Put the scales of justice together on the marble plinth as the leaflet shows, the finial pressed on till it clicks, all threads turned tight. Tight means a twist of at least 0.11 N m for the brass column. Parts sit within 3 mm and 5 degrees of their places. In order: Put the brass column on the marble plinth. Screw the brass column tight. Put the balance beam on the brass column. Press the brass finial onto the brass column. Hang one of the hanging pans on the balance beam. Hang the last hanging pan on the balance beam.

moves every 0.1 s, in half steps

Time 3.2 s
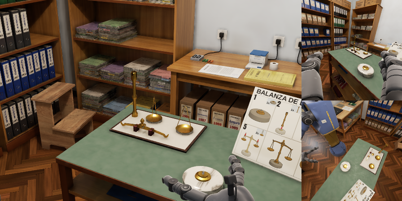C525 R533634427469507595595496532152t500408677i515590678m485590678e489681277

R496496499
R496494499
R498486502e498490498
R498474502e498476498
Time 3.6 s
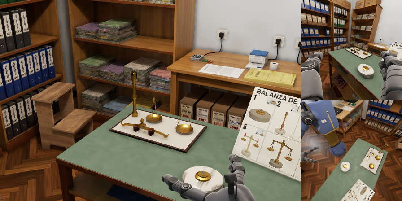C525 R533632427469507595595496532152t500408677i515590678m485590678e489680277

R496464499e496464497
R496456499e496460497
R496446501e502456500
R496446501e502456500
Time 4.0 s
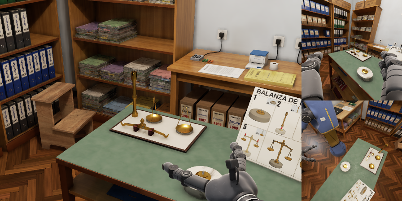C525 R533622427469507595595496532152t500408677i515590678m485590678e490672277

R496450499e500456498
R498456500e496458497
R498454500e498456498
R496456501e496458497
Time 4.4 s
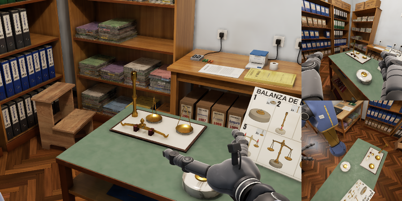C525 R533613427469507595595496532152t500408677i515590678m485590678e490662277

R496454501e498458498
R496456499e496460497
R496456499e496460497
R496458499e496460497
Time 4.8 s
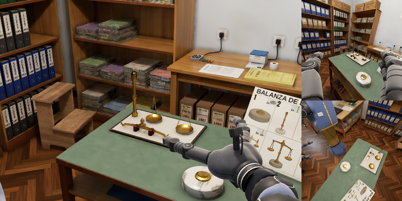C525 R533605427469507595595496532152t500408677i515590678m485590678e490654277

R496456501e498460498
R496460501e498460498
R496460501e496462497
R498458500e496460497
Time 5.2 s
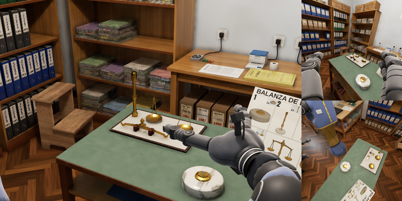C525 R533596427469507595595496532152t500408677i515590678m485590678e490645277

R498456500e496460497
R496456499e498460498
R496458501e498462498
R496460501e496462497
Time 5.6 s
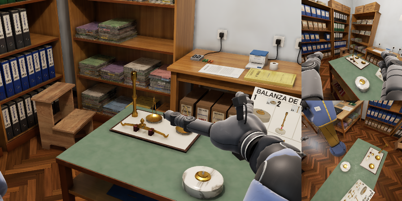C525 R533588427469507595595496532152t500408677i515590678m485590678e490637277

R496466499e492462497
R496476499e490468497
R496486501
hold
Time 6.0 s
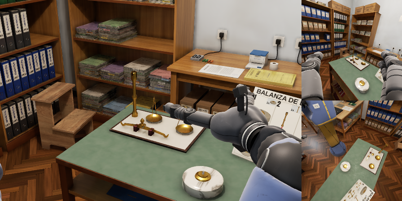C525 R533584427469507595595496532152t500408677i515590678m485590678e489631277

hold
hold
R496496499
hold
B501505501
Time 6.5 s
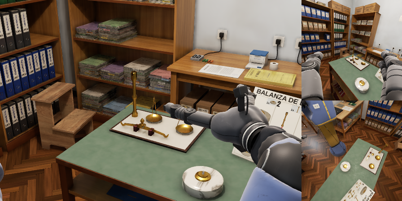C525 R533584427469507595595496532152t500408677i515590678m485590678e489631277

B502515504
B504527508
B505539512
B506549514
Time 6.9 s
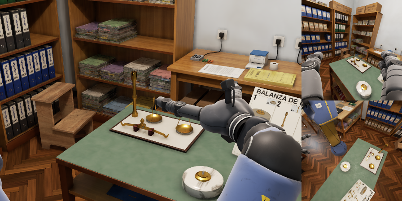C525 R526584439467507594594496534152t500408677i515590678m485590678e486631289

B507557516
B508563518
B509565519
B509565519
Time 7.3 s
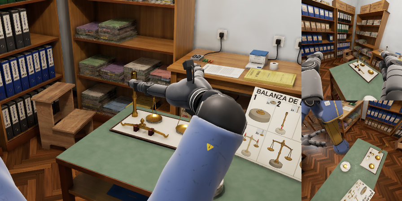C525 R508584469462508592592496538152t500408677i515590678m485590678e476631316

B508563518
B507558517
B506550515
B505539512
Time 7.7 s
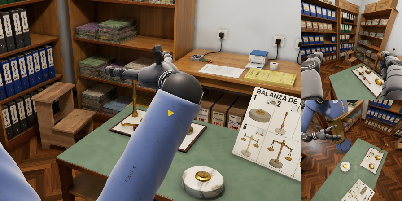C525 R490584496457508590590496543152t500408677i515590678m485590678e465631341

B504527508
B502515504
hold
hold
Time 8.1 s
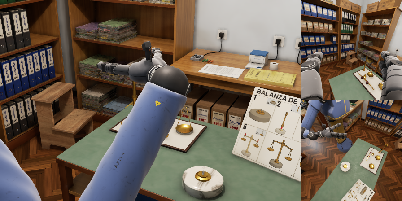C525 R484584504456507590590496544152t500408677i515590678m485590678e461631349

hold
hold
R493496507t500501500i500499500m500499500
R496502514501500496500t500509500i500491500m500491500
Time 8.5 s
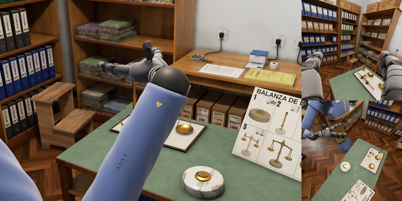C525 R484584504456507590590496544152t500408677i515590678m485590678e462631349

R498510526501500494500t500512500i500488500m500488500
R501520551500500486500t500511499i500489499m500489499
R503528573502498476500t500508499i500490499m500490499
R503530587503496468500t500506500i500489500m500489500
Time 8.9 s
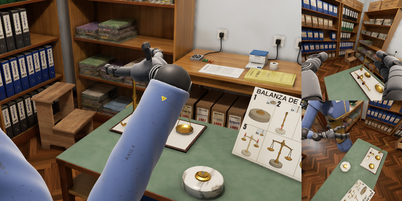C525 R485588514456511589588487545130t500423676i515575678m485575678e468627353

R501532591502496462500t500506500i500488500m500488500
R500526585502496460500t500506500i500488500m500488500
R497520572502496462500t500507500i500488500m500488500e557438527
R497518562503494464500t500508500i500488500m500488500e552428518
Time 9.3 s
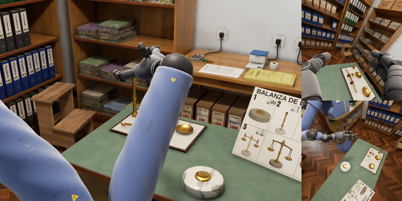C525 R486595532456521587579463549107t500430677i515560678m485560678e482616362

R498518556503494464500t500509500i500488500m500488500e546444529
R496516556501494464500t500509500i500488500m500488500
R496514556502492462500t500509500i500495500m500495500
R496512554502490462500t500510500i500495500m500495500
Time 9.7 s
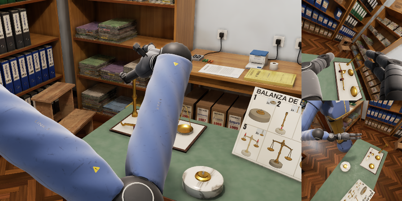C525 R486599542457530585566446552085t500440677i515547678m485547678e491608371

R496514554502490462500t500510500
R494514556502488462500t500510500i500497500m500497500
R494514558502486460500t500506499i500493499m500493499
R493512560500484456500t500502500i500499500m500499500
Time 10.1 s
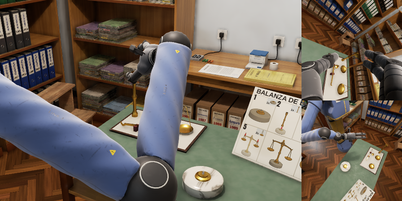C525 R486604554459540582544429556069t500452677i515544678m485544678e497607386

R493514562499480453500t500506500i500496500m500496500
R492514566499476449500t500501500i500502500m500502500
R494516570500474447500i500502500m500502500
R491516572500470445500t500499500
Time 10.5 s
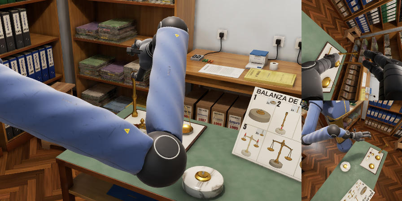C525 R486608567462552576508420559063t500456676i515542678m485542678e504604407

R491516575498464443500
R491516575499460441500
R491516575497458441500
R489516573496456443500
